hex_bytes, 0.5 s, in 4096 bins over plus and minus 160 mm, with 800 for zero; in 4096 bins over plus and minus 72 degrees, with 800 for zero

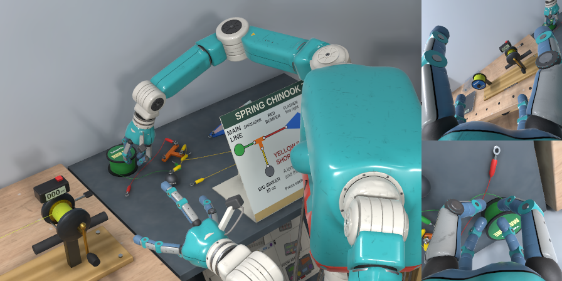R -246 1174 1605, -27 96 4, -74 -24 63, 26, tips 0 -20 123, 20 0 123, 0 20 123, -20 0 123. L -89 827 941, -64 7 76, 76 -5 65, 126, tips 0 73 123, 73 0 123, 0 -73 123, -73 0 123. Base. Camera 1258, -1 57 82, 100 3 0

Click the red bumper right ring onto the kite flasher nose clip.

9AA6FF9D09376F1923CB5800800800800800800800800800800800800800800800800800800000800800800800800800800800800800800800800800800
